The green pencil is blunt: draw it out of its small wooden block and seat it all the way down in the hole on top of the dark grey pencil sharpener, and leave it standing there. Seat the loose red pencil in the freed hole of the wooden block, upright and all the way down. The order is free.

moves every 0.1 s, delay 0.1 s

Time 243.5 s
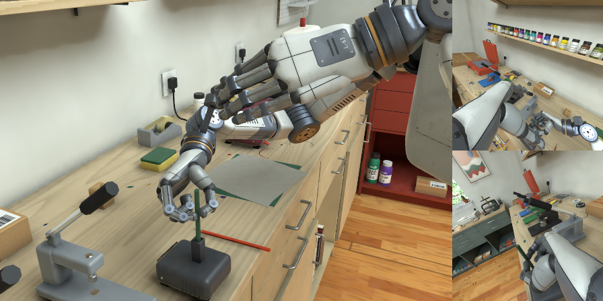C524 R490597390543554428413504450000t518535607i519553608m506544568r490541561l479540555e543583477 L512538379456566561586511550096t515512623i521394624m504394625r487393622l472396602e581565331

Rt500502499
Rt500501500i500499500
Rt500499500i500501500
Rt500497500i500503500
Rt500495500i499505499
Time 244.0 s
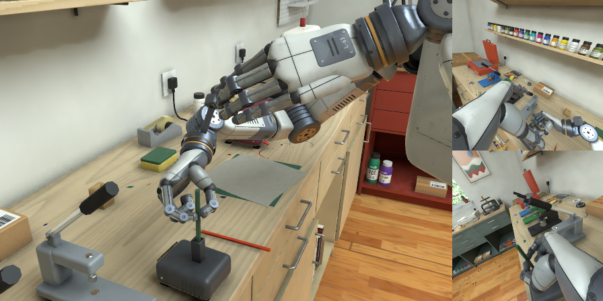C524 R490597391543554428413504451000t518535607i519554608m506544568r490541561l479540555e543583477 L512538379456566561586511550096t515512623i521394624m504394625r487393622l472396602e581565331

Rt500495501i499508500m500500502r500500502l500500502
Rt499499500i499506500m500499503
Rt499502499m500499504
Rm500499503r500500502l500500502
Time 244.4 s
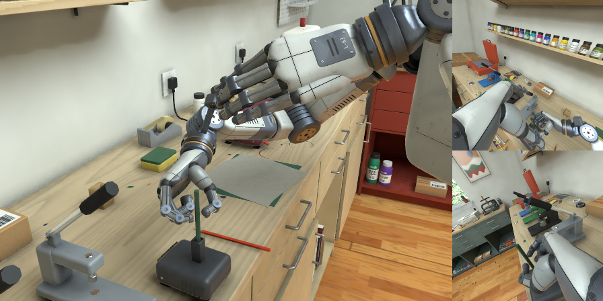C524 R490597391543554428413504451007t518530607i518562608m506544571r490541562l478540557e543583477 L512538379456566561586511550096t515512623i521394624m504394625r487393622l472396602e581565331

Rm500500502r500500502
Ri500499500m500500502r500500502
Rr500500502l501499501
hold
Rt500496500i500503499
R496500507l500500501
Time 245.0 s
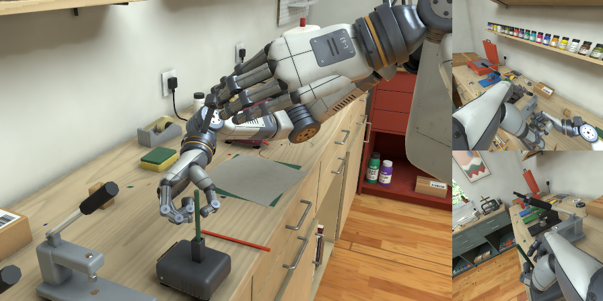C524 R490597391543554428413504451005t517533606i518562608m506543574r490540566l479539559e543583477 L512538379456566561586511550096t515512623i521394624m504394625r487393622l472396602e581565331

R491499515i500503500
R487498524501499501500
R487498530503498502500
R498501529508495507500
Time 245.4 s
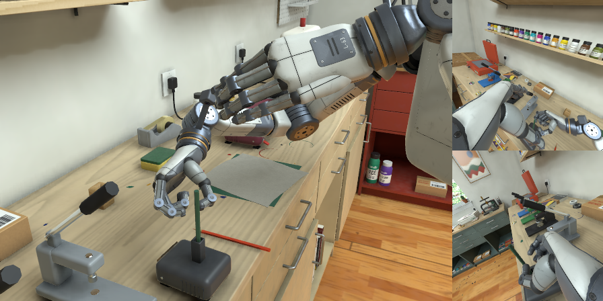C524 R487597397544555429413504450010t517529606i518565608m506543574r490541566l478539560e542582479 L512538379456566561586511550096t515512623i521394624m504394625r487393622l472396602e581565331

R514506524514492513500
R524508518518490515500
R526508514518489515500
R525509512517489516500
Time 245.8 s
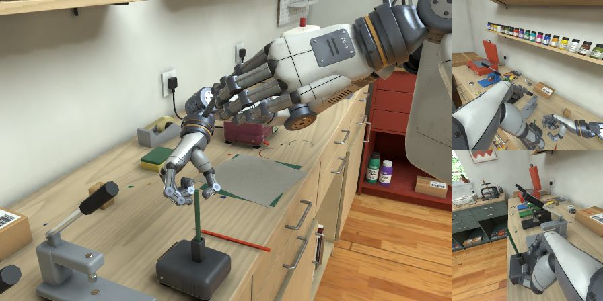C524 R491599408540573445419500441011t517529606i518565608m506543574r490541566l478539560e543579488 L512538379456566561586511550096t515512623i521394624m504394625r487393622l472396602e581565331

R525509511517489517500
R523509509516490517500
R521510508516490517500
R519510507515490518500
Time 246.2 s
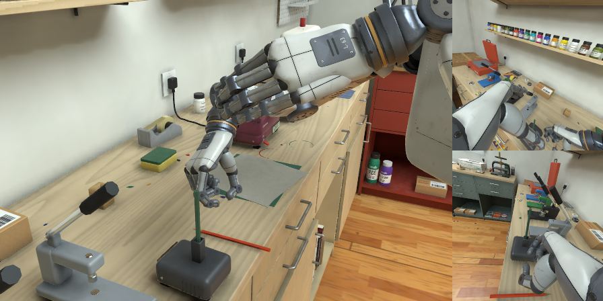C524 R501604414526592472430498429011t517529606i518565608m506543574r490541566l478539560e546577496 L512538379456566561586511550096t515512623i521394624m504394625r487393622l472396602e581565331

R516510506514490519500
R514511505514490520500
R513512504513490520500
R512517503512490519500
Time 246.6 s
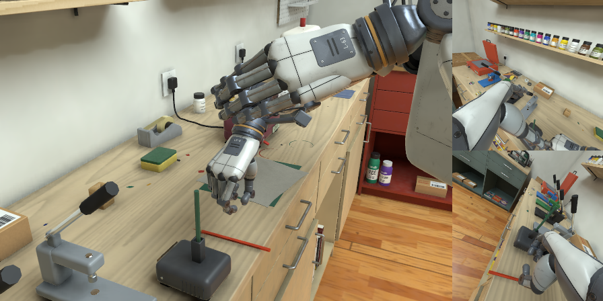C524 R508609418500600496443497418011t517529606i518565608m506543574r490541566l478539560e548576499 L512538379456566561586511550096t515512623i521394624m504394625r487393622l472396602e581565331

R511522503512491519500
R508527503509493515500
R504529501505496509500
R501525501503498504500
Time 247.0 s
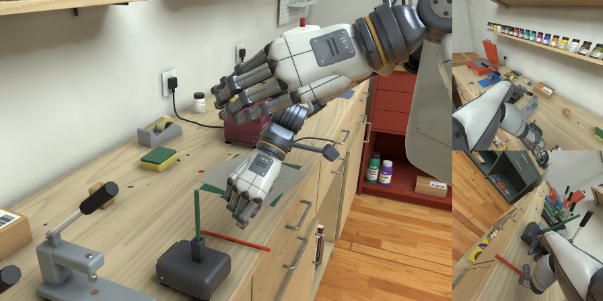C524 R512617420474596510456497410011t517529606i518565608m506543574r490541566l478539560e552579501 L512538379456566561586511550096t515512623i521394624m504394625r487393622l472396602e581565331

R501517500
R500509500
R500504500
hold
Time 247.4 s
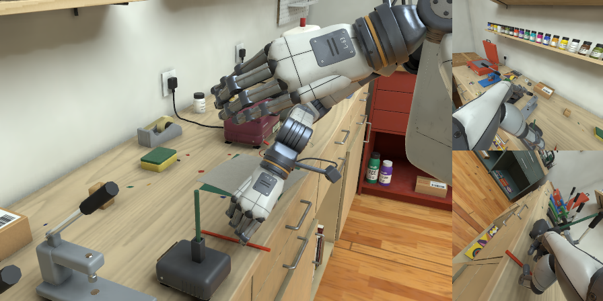C524 R512625420470595512458498409011t517529606i518565608m506543574r490541566l478539560e555581500 L512538379456566561586511550096t515512623i521394624m504394625r487393622l472396602e581565331

R500501500
hold
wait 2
R501501501
R502504501
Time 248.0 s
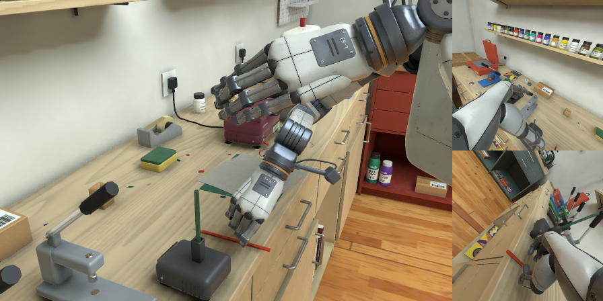C524 R512626420470595512458498409011t517529606i518565608m506543574r490541566l478539560e555581500 L512538379456566561586511550096t515512623i521394624m504394625r487393622l472396602e581565331

R502505501500501500500
R501505501
R500505500
R500506500
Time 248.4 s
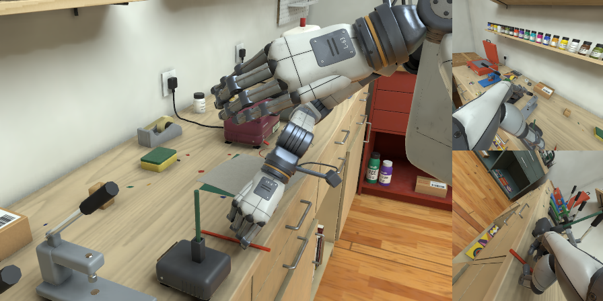C524 R513628420470595512457498410011t517529606i518565608m506543574r490541566l478539560e556582501 L512538379456566561586511550096t515512623i521394624m504394625r487393622l472396602e581565331

R500506500
R500506500
R500506500
R500505500
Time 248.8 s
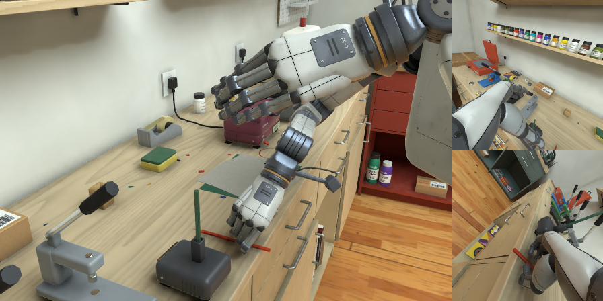C524 R513631420470595512457498410011t517529606i518565608m506543574r490541566l478539560e557583500 L512538379456566561586511550096t515512623i521394624m504394625r487393622l472396602e581565331

R500505500
R500506500
R500500500
Rt500500501i499501501
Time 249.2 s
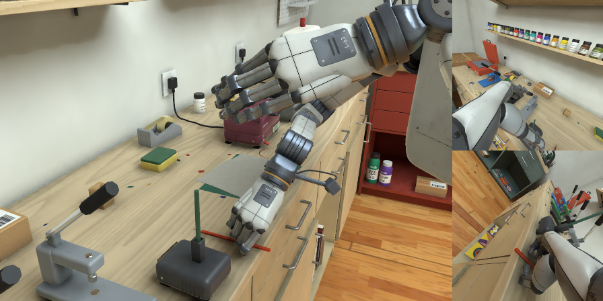C524 R513632420470595512457498410010t517529605i518565607m506543574r490541566l478539560e557583500 L512538379456566561586511550096t515512623i521394624m504394625r487393622l472396602e581565331

hold
hold
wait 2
Rt500505500i500495500
hold
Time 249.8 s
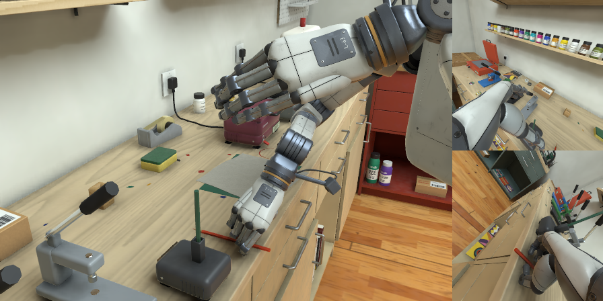C524 R513631420470595512457498410009t517530606i518564608m506543574r490541566l478539560e557583500 L512538379456566561586511550096t515512623i521394624m504394625r487393622l472396602e581565331

hold
Ri500495500
Rt500501500i500495500
Rt500499500
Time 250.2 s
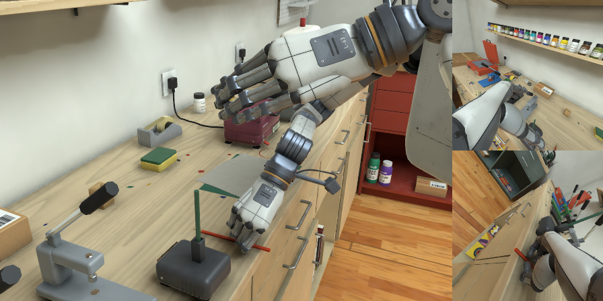C524 R513631420470595512457498410002t517534606i518559608m506543574r490541566l478539560e557583500 L512538379456566561586511550096t515512623i521394624m504394625r487393622l472396602e581565331

Rt500496500i500495500
Ri500495500
hold
Rt500502500i500500499l501500499
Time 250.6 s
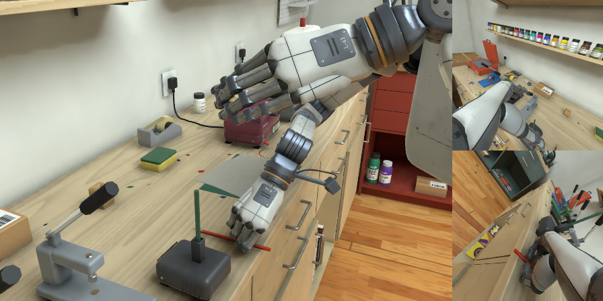C524 R513631420470595512457498410003t517530606i519553608m506543574r490541566l478539560e557583500 L512538379456566561586511550096t515512623i521394624m504394625r487393622l472396602e581565331

Rt500504499i500500499m500500498r500500498l501500498
Rm500500497r500500497l500500497
R500501500i500499500m500500497
Rm500500497r500500497l500500498
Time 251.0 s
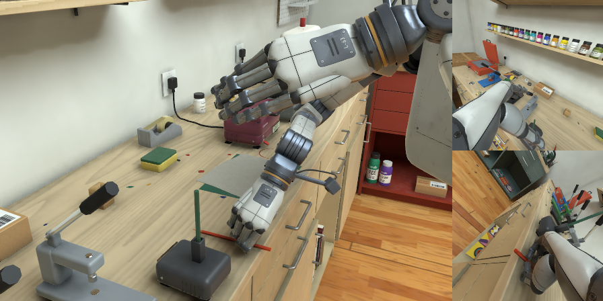C524 R513632420470595512457498410000t517534606i519554607m507543572r490540563l478540557e557583500 L512538379456566561586511550096t515512623i521394624m504394625r487393622l472396602e581565331

Rm500500497l501501498
Rt500501500r500501498
Rm500501498
hold
hold
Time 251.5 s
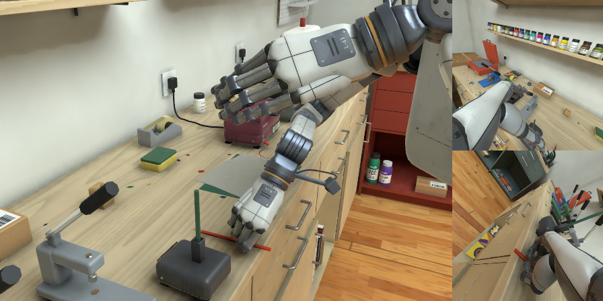C524 R513632420470595512457498410000t517534606i519554607m507544568r490541561l479541555e557583500 L512538379456566561586511550096t515512623i521394624m504394625r487393622l472396602e581565331

hold
R500497500
R500493500
R499485500t501502499i501497499
R500479500
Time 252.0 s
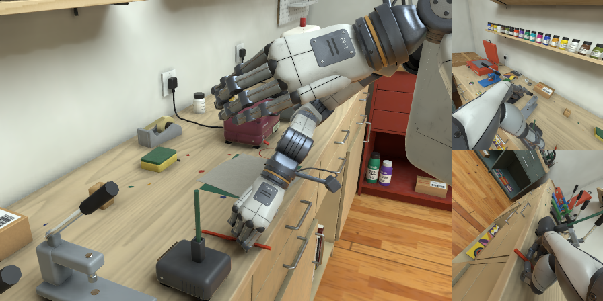C524 R513630420470595513457498410000t517534606i519554607m507544568r490541561l479541555e557583500 L512538379456566561586511550096t515512623i521394624m504394625r487393622l472396602e581565331

R498472502499501500500
R494465503497503498500
R486461507494507495500
R477461511491511492500
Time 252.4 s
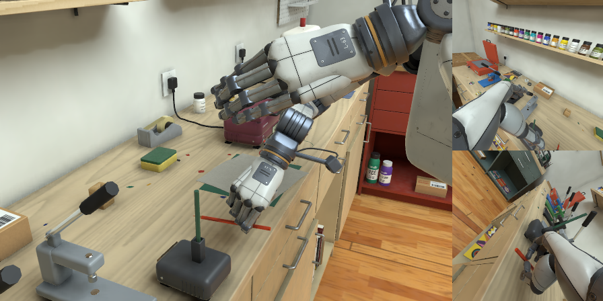C524 R512618421471595511455497411000t518535606i520553608m507544568r490541561l479541555e553579502 L512538379456566561586511550096t515512623i521394624m504394625r487393622l472396602e581565331

R469468515488515489500
R464479516487517487500
R462485517486517487500
R462486518486518487500
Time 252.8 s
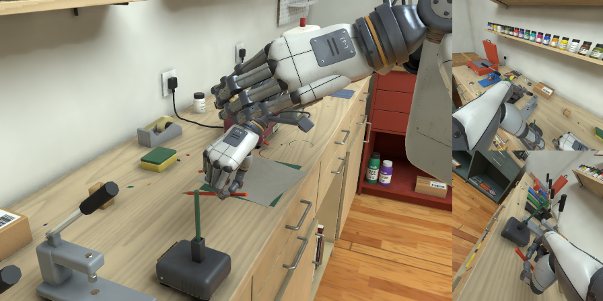C524 R497604427490599497433491426000t518535606i520553608m507544568r490541561l479541555e549572504 L512538379456566561586511550096t515512623i521394624m504394625r487393622l472396602e581565331

R463487518486518487500
R463488517486518488500
R463489518485518489500
R463489519485518490500
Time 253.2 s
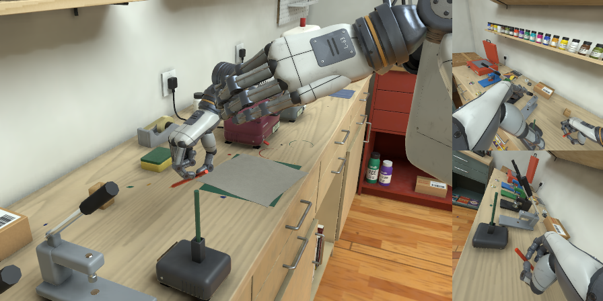C524 R483599434504598479416492446000t518535606i520553608m507544568r490541561l479541555e547571503 L512538379456566561586511550096t515512623i521394624m504394625r487393622l472396602e581565331

R464488519484518491500
R464488519483518493500
R465489518482518496500
R465490518482519499500
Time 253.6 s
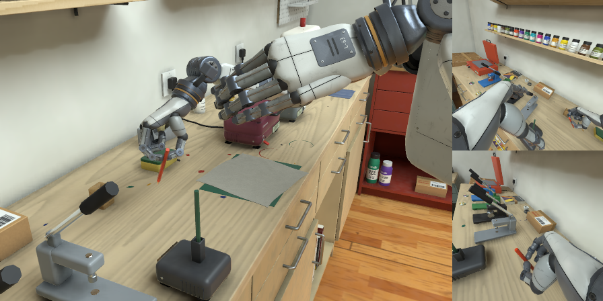C524 R467594441508589454404494473000t518535606i520553608m507544568r490541561l479541555e544570500 L512538379456566561586511550096t515512623i521394624m504394625r487393622l472396602e581565331

R465490519482519500500
R466490518482518501500
R467490517481518502500
R467491517481519501500t500501500i500497498
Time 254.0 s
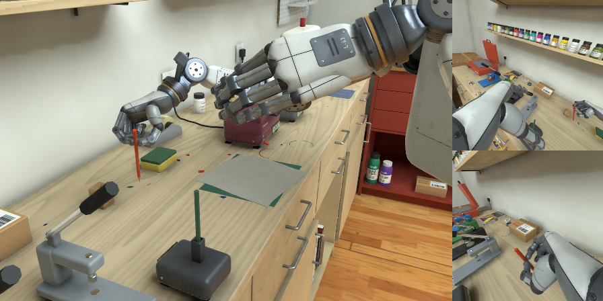C524 R450588449490570429401492506000t518535606i520553608m507544568r490541561l479541555e542573496 L512538379456566561586511550096t515512623i521394624m504394625r487393622l472396602e581565331

R466491517481519501500
R467491516482518501500
R470492514484517501500
R474494512486515501500
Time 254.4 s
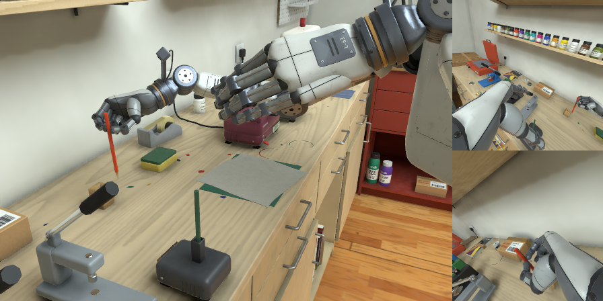C524 R434583456467548419406496535000t518534607i519553607m507544568r490541561l479541555e539573489 L512538379456566561586511550096t515512623i521394624m504394625r487393622l472396602e581565331

R483501508491510501500
R492508503495505500500
R497507501498503500500
R498504501
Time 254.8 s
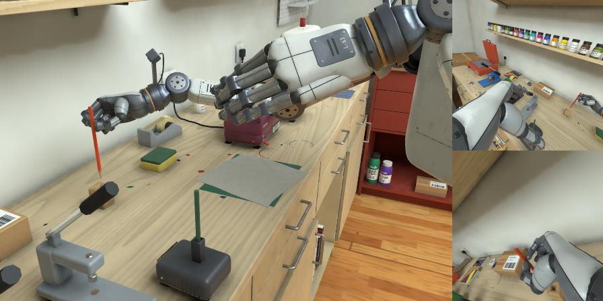C524 R428583459457538418411500546000t518534607i519553607m507544568r490541561l479541555e537573486 L512538379456566561586511550096t515512623i521394624m504394625r487393622l472396602e581565331

hold
hold
hold
R500504500501500501500
R500508502502500502500
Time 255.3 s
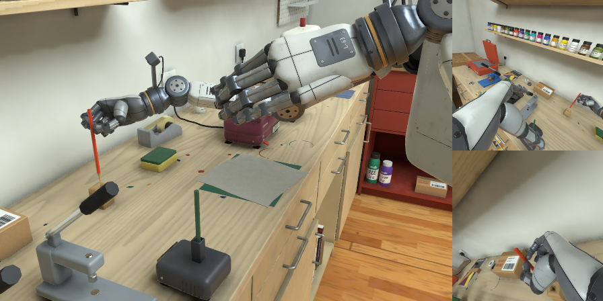C524 R427584459456537419412500548000t518534607i519553607m507544568r490541561l479541555e537573486 L512538379456566561586511550096t515512623i521394624m504394625r487393622l472396602e581565331

R499509502502500502500
R499506501502500502500
hold
R500501500
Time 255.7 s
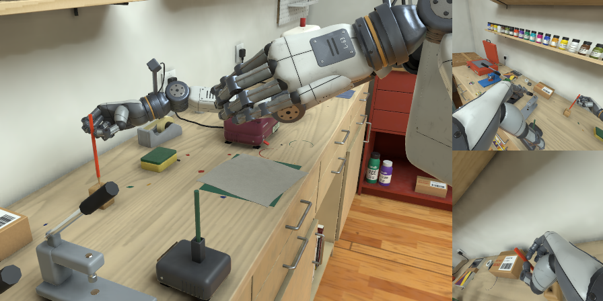C524 R427587460455539420412496548000t518534607i519553607m507544568r490541561l479541555e537574485 L512538379456566561586511550096t515512623i521394624m504394625r487393622l472396602e581565331

hold
hold
R500500500
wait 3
R501502500
R501503501
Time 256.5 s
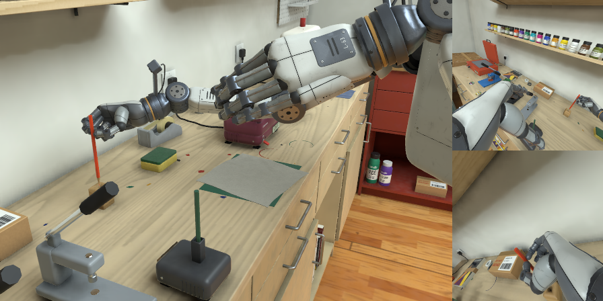C524 R427588460455539420412496548000t518534607i519553607m507544568r490541561l479541555e537574485 L512538379456566561586511550096t515512623i521394624m504394625r487393622l472396602e581565331

R501505500
R500506500
R500500500
Rt499502499
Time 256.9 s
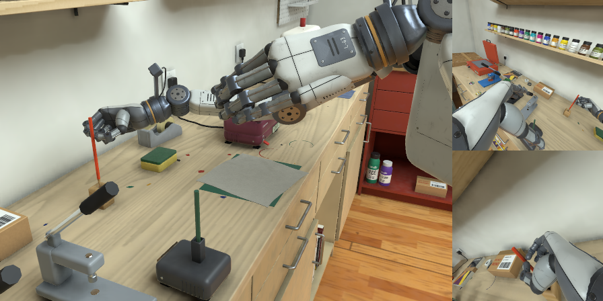C524 R427590460455539420412496548000t518534607i519552607m507544568r490541561l479541555e538574484 L512538379456566561586511550096t515512623i521394624m504394625r487393622l472396602e581565331

hold
Rt500502499i500499501
hold
Rt501502500
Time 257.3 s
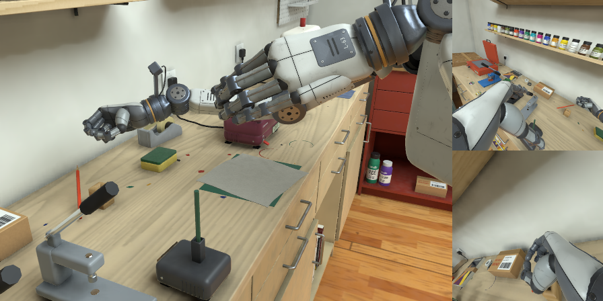C524 R427589460455539420412496548000t517536606i519551607m507544568r490541561l479541555e538574485 L512538379456566561586511550096t515512623i521394624m504394625r487393622l472396602e581565331

Rt500502500i500499500
Ri500498499
Rt500502499
hold
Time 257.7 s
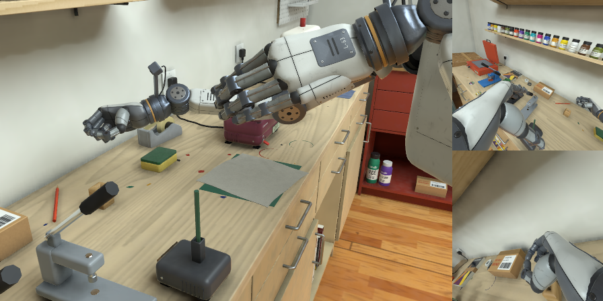C524 R427589460455539420412496548000t517537606i519550607m507544568r490541561l479541555e538574485 L512538379456566561586511550096t515512623i521394624m504394625r487393622l472396602e581565331

Rt501501501i500499500m500499500r500499500l501499500
Rm499500501r500500501l501500501
Ri500502501
Rt500495502i500502501r500500501l501500501
Rt500495502i500502501m500500501r500500501l501500501
Rt500495502i500502501m500500501
Rt501497502i500502501r500500501l501500501
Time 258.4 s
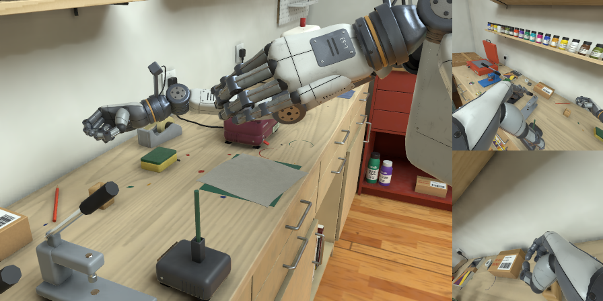C524 R427589460455539420412496548000t518534609i519552608m506544569r490541563l480540557e538574485 L512538379456566561586511550096t515512623i521394624m504394625r487393622l472396602e581565331

Rt501497502i500502501m500500501r500500501
Ri500502501m500500501l501500501
Rt501497502i500502501m500500501r500500501l501500501
Ri500502501m500500501
Rt501497502i500502501m500500501r500500501l501500501
Rt501497502i500502501m500500501r500500501l501500501
Rt502495503i501506503m499501504r499500503l500500502
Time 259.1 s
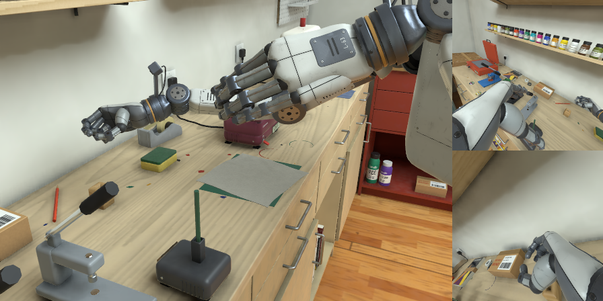C524 R427589460455539420412496548008t520528612i519556611m506544571r491541565l480540558e538574485 L512538379456566561586511550096t515512623i521394624m504394625r487393622l472396602e581565331

R499499498506498499500t506482508i501513505m499502509r498501508l499500507
R497497494516494497500t506482508i501513505m499503509r498501509l499500507
R495496492523492497500t507481506i501510504m500503509r499502509l499501507
R495497491525492497500t507480502i500506503m500504509r499503509l499502508
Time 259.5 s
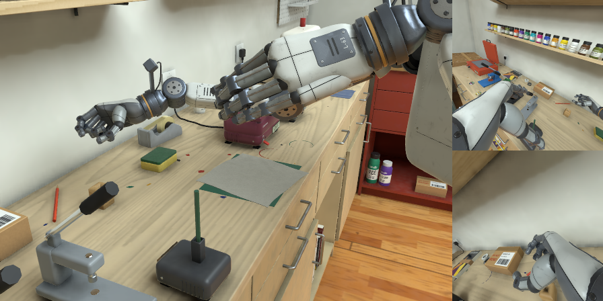C524 R427588459460552424409491541033t526510621i520569616m505546580r489542573l479540565e536571485 L512538379456566561586511550096t515512623i521394624m504394625r487393622l472396602e581565331

R495497491525493497500t507478499i500504503m500505509r500504509l499503508
R495496491525493497500t508477495i500504503m500506509r500505509l500504508
R495497490525492497500t510481494i500504503m500507509r500506509l500505508
R496498490525493498500t509486494i500504502m500508508r500506508l499505507
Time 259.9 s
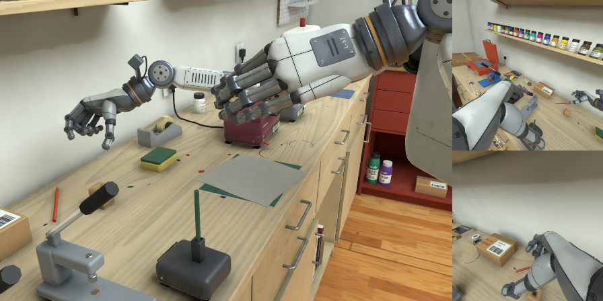C524 R425588456471579446405483526065t535484620i521576620m505552592r488547585l478543575e530562482 L512538379456566561586511550096t515512623i521394624m504394625r487393622l472396602e581565331

R496498489525494500500t509491494i500504502m500508508r500507508l498505507
R496498490525495502500t514494493i500505502m500509508r500508508l498506507
R496498490525495503500t515497493i500504502m500510507r500509507l500507506
R497500489525496504500t513498494i500505501m500511507r499510507l500508506
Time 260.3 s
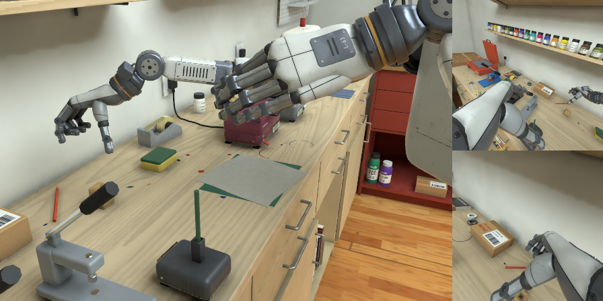C524 R423588453475594476403476509083t550474613i521581623m505563602r488556595l476550585e525554475 L512538379456566561586511550096t515512623i521394624m504394625r487393622l472396602e581565331

R497500489525496505500t514498492i500505501m500512506r499510506l501509505
R497500489525495505500t512500494i500505501m500512505r499511506l500509505
R497500491522496504500t513502494i500504501m500513504r500512505l499510504
R498500493517497504500t513502493i500504501m500513503r500512504l498510504
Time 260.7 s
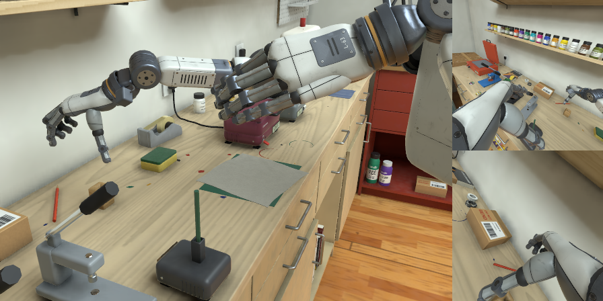C524 R421588449468594514405470490096t569473604i521588624m505580611r487571604l476563592e524552466 L512538379456566561586511550096t515512623i521394624m504394625r487393622l472396602e581565331

R499500496511498503500t514503491i500504501m500514502r499513503l498511503
R500501498t515502489i500504501m500514501r499513502l498511502
Rt513502489i500505500m500513501r499514502l498511501
Rt510501491i500505500m500510501r499514501l498512501
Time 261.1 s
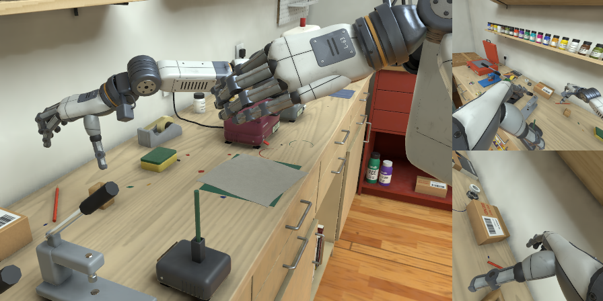C524 R421588448466591522406468485096t586479595i521593626m505595613r487585608l474575595e524552465 L512538379456566561586511550096t515512623i521394624m504394625r487393622l472396602e581565331

Rt511501488i500506500m500507502r499512500l498512500
R500503500t510502488i500505500m500506502r500509501l498512499 L500502500
R500509500t511502485i500505499m500505502r500507501l498510499e500507500 L500508500e500508500
R500516500t510503486i501507498m500505501r500505501l498507500e500515500 L500516500e500516500
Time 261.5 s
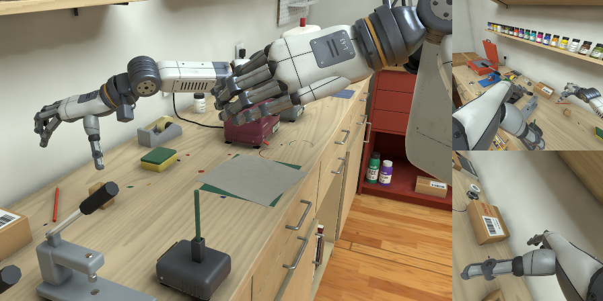C524 R421588448466591522406468485096t599483582i521600625m505605615r486600609l471590595e524552465 L512538379456566561586511550096t515512623i521394624m504394625r487393622l472396602e581565331

R499522501t507503490m500505501r500505501l499505500e500520499 L500523500e501522500
R500524500t507504490i500504499m500505501r500505501l499504500e500521499 L500524500e502523500
R500522499t507505488i500502499m500505501r500505501l499504500e500520499 L500522500e501521500
R500520500t507505488i500502500m500505501r499505501l499504500e500519500 L500520500e500520500
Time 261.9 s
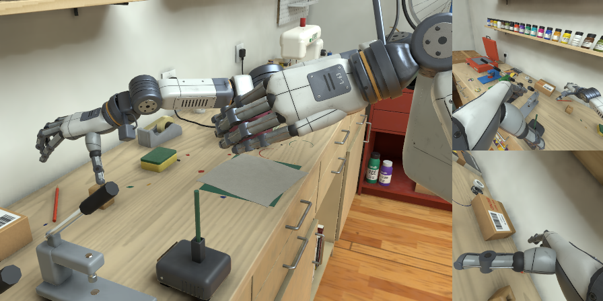C524 R421599448466591522406468485096t611490565i521607623m505613617r486608611l469598595e524562464 L512549379456566561586511550096t515512623i521394624m504394625r487393622l472396602e582576331

R500519500t507505486m500505501r499505501l499504500e500519500 L500519500e500520500
R500518501t506505486m500505501r499505501l499504500e500518500 L500518500e499518500
R500517500t505504483i500502499m500505500r500505500l499504500e500518500 L500517500e499517500
R500519500t504502483m500506500r500505500l499504500e500519500 L500519500e500519499
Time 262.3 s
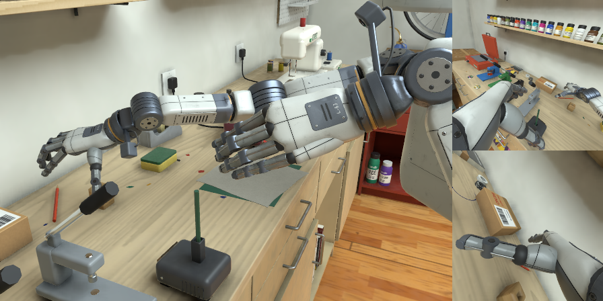C524 R421608448466591522406468485096t620501550i522609623m505619618r485614612l468603595e524570464 L512557379456566561586511550096t515512623i521394624m504394625r487393622l472396602e582584331

R500517500t503503483m500506500r500506499l499504499e500519500 L500518500e499518500
R500511500m500505500r500505499l499505499e499516501 L500512500e496514500
R500505500m500506499r500505499l499505499
Rt500499498m500506499r500505499l499504499
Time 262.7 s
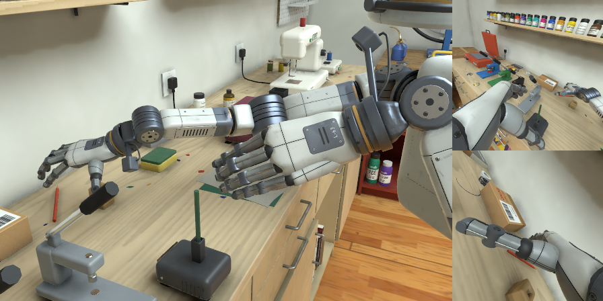C524 R421613448466591522406468485096t623505534i522611622m505626618r485620611l467609594e524576465 L512563379456566561586511550096t515512623i521394624m504394625r487393622l472396602e581589331

Rm500506498r500505499l498505498
Rm500506498r499505499l498505497
Rm500506498r499504499l498505497
Rr499505498l498505497 L500502500
